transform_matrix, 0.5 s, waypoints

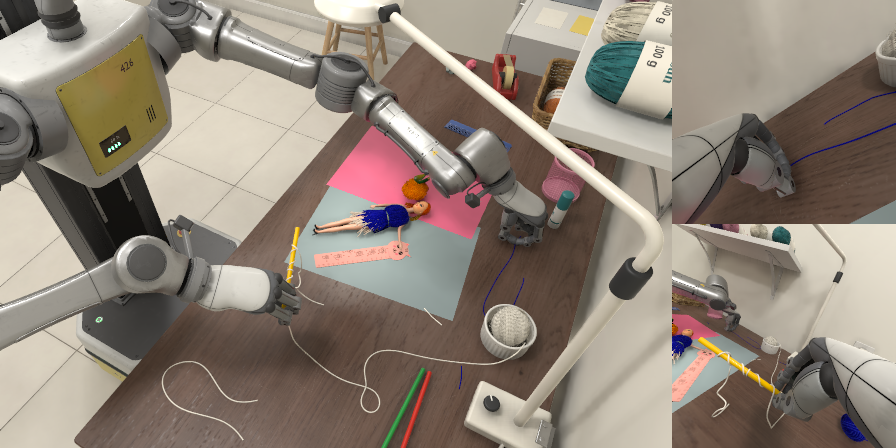R 620 -187 128, 24 34 -91, 92 23 33, 3, tips 17 41 134, 25 60 135, 7 61 135, -11 56 132. L 921 240 2, 5 1 -100, -99 -14 -5, 0, tips 19 -46 121, 20 -56 122, 7 -48 69, -11 -45 61. Camera 904 -530 833, -31 58 -76, 88 48 0
right matrix: -0.325 0.915 0.238 0.620 0.909 0.233 0.344 -0.187 0.260 0.328 -0.908 0.128; gripper: 0.003; thumb: 0.017 0.041 0.134; index: 0.025 0.060 0.135; middle: 0.007 0.061 0.135; ring: -0.011 0.056 0.132
left matrix: 0.144 -0.988 0.052 0.921 -0.990 -0.143 0.011 0.240 -0.003 -0.053 -0.999 0.002; gripper: 0.000; thumb: 0.019 -0.046 0.121; index: 0.020 -0.056 0.122; middle: 0.007 -0.048 0.069; ring: -0.011 -0.045 0.061

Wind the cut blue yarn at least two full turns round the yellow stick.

right matrix: -0.325 0.915 0.238 0.620 0.909 0.233 0.345 -0.186 0.260 0.329 -0.908 0.128; gripper: 0.000; thumb: 0.012 0.055 0.129; index: 0.024 0.052 0.132; middle: 0.006 0.055 0.132
left matrix: 0.140 -0.989 0.049 0.914 -0.990 -0.139 0.010 0.237 -0.003 -0.050 -0.999 0.025; thumb: 0.021 -0.070 0.109; index: 0.025 -0.034 0.108; ring: -0.011 -0.046 0.061
